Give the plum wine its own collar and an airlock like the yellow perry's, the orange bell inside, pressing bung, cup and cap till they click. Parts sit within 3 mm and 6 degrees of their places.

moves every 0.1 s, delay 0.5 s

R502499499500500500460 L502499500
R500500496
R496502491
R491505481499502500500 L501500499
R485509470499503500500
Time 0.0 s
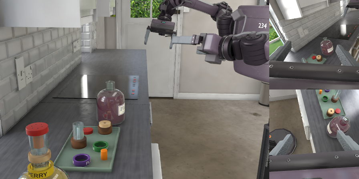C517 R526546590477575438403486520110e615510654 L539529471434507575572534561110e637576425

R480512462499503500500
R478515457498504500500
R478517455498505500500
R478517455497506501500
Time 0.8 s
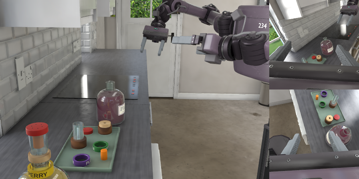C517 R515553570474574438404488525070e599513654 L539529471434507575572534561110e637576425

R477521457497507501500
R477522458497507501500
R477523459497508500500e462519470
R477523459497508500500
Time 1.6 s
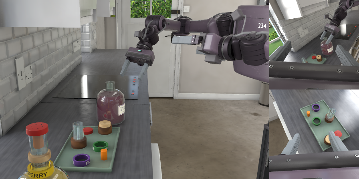C517 R494571531462568438411492545070e561527641 L539529471434507575572534561110e637576425

R477528463497507501500
R476529464497507500500
R476530465498506500500
R477531466498506500500
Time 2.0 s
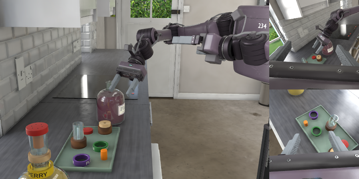C517 R484582513456566439416495555070e547536626 L539529471434507575572534561110e637576425

R478532467498505501500
R478531469498504501500
R481528474498503501500
R485522481499503501500
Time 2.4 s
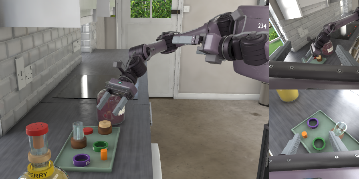C517 R473595496450563441422498563070e540545609 L539529471434507575572534561110e637576425

R490516488
R494510494
R497505498
hold
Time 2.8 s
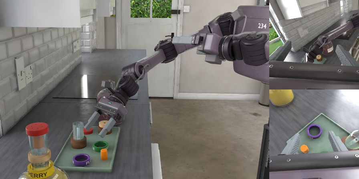C517 R463609481446562442427500568070e537552590 L539529471434507575572534561110e637576425

hold
hold
hold
hold
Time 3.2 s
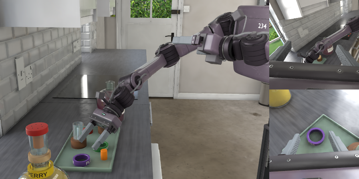C517 R459616475445561443428500570070e538555578 L539529471434507575572534561110e637576425

R501498502
hold
R501498502
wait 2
R500503499
R498509498
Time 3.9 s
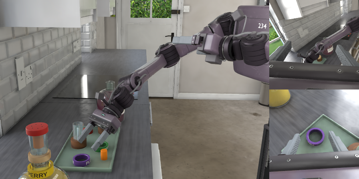C517 R459616475445561443428500570070e538555578 L539529471434507575572534561110e637576425

R494516495
R492520493500500499500
R494518493
R495513495
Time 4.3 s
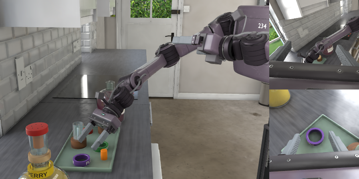C517 R459616475445561443428500570070e538555578 L539529471434507575572534561110e637576425

R497508498
R499504500
R501501501
hold
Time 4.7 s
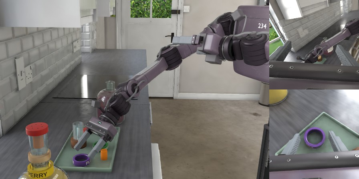C517 R456624472445562443428500569070e539556570 L539529471434507575572534561110e637576425

hold
hold
hold
hold
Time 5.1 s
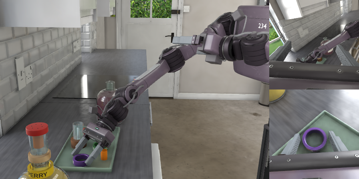C517 R454628470445562443428500569070e541557562 L539529471434507575572534561110e637576425

hold
R502498502499500500484
hold
R502499502
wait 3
R502498502500500500495
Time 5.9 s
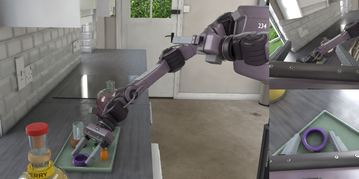C517 R454628470445561443428501569070e541557562 L539529471434507575572534561110e637576425

hold
R501495502
R501489502500501501500
R503479504
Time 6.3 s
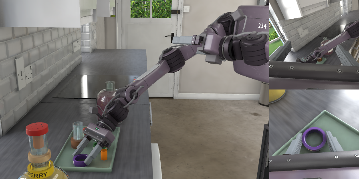C517 R454628470445561443428501570057e541557562 L539529471434507575572534561110e637576425

R505467509500503500500
R508459516500504499500
R513457524500505500500
R516459531500506500500
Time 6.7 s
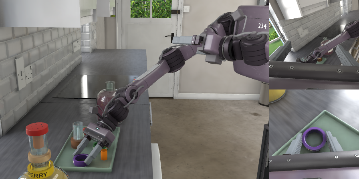C517 R454627470445561443428501570057e541557563 L539529471434507575572534561110e637576425

R518464536500507500500
R518467539500508500500
R517471542500508499500
R515473545500508499500
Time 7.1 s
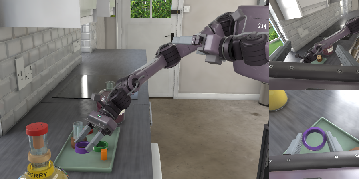C517 R456614474443561445431500573057e537554575 L539529471434507575572534561110e637576425

R514476547500509499500
R511478548500509499500
R508480550500509500500
R506482552500509500500
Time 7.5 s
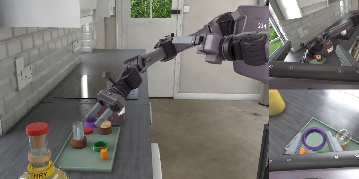C517 R463598489437561452439500580057e537550595 L539529471434507575572534561110e637576425

R504485553501509499500
R501487553501509499500
R500490554500508500500
R500492554500508500500
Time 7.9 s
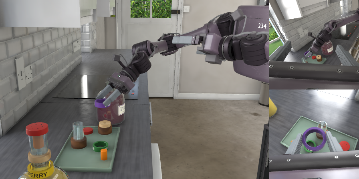C517 R469588507432561459449501586057e541546611 L539529471434507575572534561110e637576425

R500495554500507499500
R501497553500506500500
R504500549500505500500
R505501540500504500500
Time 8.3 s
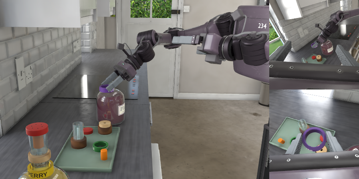C517 R470580532427562470462500593057e548541626 L539529471434507575572534561110e637576425

R505501530500503500500
R504501520
R503501512
R502500506
